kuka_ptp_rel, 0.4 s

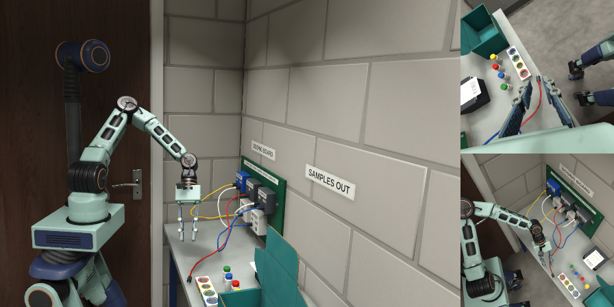R joints -88 51 -71 127 23 43 91, 376 45 155, 9 -54 -84, -100 -7 -6, 29. Torso joints 388. Base. Camera 588 -1190 700, -5 98 -19, 100 6 4

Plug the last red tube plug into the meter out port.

PTP_REL {A1 9.64, A2 6.37, A3 11.68, A4 -0.31, A5 7.25, A6 -8.74, A7 -0.27}
